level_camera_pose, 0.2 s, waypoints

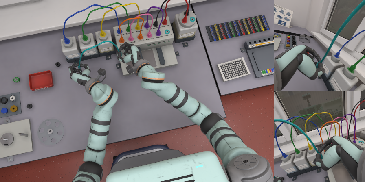R -70 878 388, -85 48 24, 28 2 96, 0, tips 14 32 90, 16 47 91, 5 37 53. L -227 923 357, -11 44 89, 99 2 12, 0, tips 13 -32 90, 17 -46 92, 5 -38 53. Base. Camera 1801, 0 97 26, 100 0 0
R482720347415548524528502596000t500500500i500500500m500500500 L443731339489544589599502512000t500500500i500500500m500500500 B500500500

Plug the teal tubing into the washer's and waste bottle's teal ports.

R481720349414545525530504595000t501504498i501496498 L446732342483544588598497521000t503492496i500508495m500500501
